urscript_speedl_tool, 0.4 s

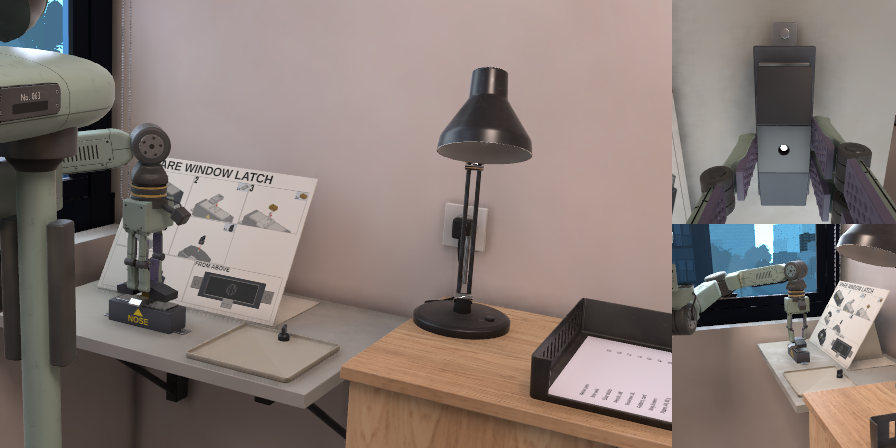R -318 458 1572, 0 100 0, -45 0 -89, 36. Camera 1347, 1 21 98, 100 -6 0

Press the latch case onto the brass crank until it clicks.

speedl(in_tool([0.000, 0.000, 0.021, 0.00, 0.00, 0.00]), a=5)
rq_move(207)
